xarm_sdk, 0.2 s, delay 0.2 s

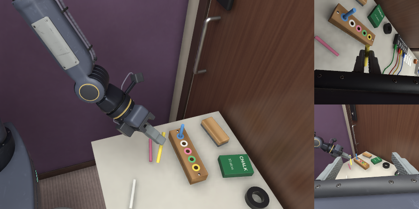R 382 -318 1144, 66 74 -15, 75 -67 1, 110. L 492 27 927, 62 -39 -68, 25 -73 64, 8. Camera 318 -329 1490, 28 62 -74, 94 -34 7
right.set_servo_cartesian([382.4, -318.3, 1144.1, 177.3, -81.6, 50.8])
right.set_gripper_position(850)
left.set_servo_cartesian([492.2, 26.8, 927.2, 137.0, -20.6, 37.1])
left.set_gripper_position(64)

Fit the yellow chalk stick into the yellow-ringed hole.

right.set_servo_cartesian([382.5, -318.4, 1144.1, 176.9, -81.6, 51.3])
left.set_servo_cartesian([532.2, -2.9, 926.9, 145.5, -48.6, 15.3])
left.set_gripper_position(45)
